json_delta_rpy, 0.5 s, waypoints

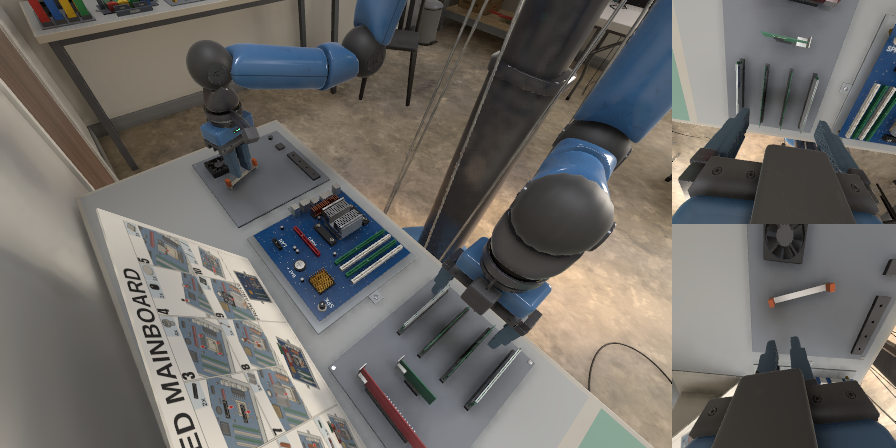R 509 -267 93, 0 0 -100, -96 -28 0, 20. L 399 262 126, 0 0 -100, 0 -100 0, 94. Base. Camera 675 271 556, -40 -47 -78, -78 62 3

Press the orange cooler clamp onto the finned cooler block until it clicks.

{"right": {"position": {"x": 25.5, "y": -48.3, "z": -32.0}, "rotation": {"roll": -0.4, "pitch": -0.1, "yaw": 3.3}}, "left": {"position": {"x": -0.9, "y": -0.2, "z": 0.5}}, "base": {"forward": -0.6, "left": -0.1, "turn_left": 0.0}}
